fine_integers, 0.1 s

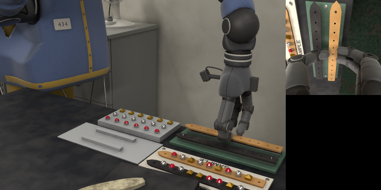R 924 -101 27, 0 0 -100, -18 98 0, 18, tips 0 -22 159, 15 19 160, -15 19 160. Base. Camera 1312 -801 396, -66 68 -32, 72 70 0
92442,-10062,2658,2874,-31281,31,1823,0,-2176,15894,1517,1895,16049,-1517,1900,16042,0,0,0

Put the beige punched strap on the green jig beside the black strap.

92469,-10070,2305,2877,-31297,32,360,0,-1418,15515,1517,1292,15798,-1517,1299,15793,3,3,-2
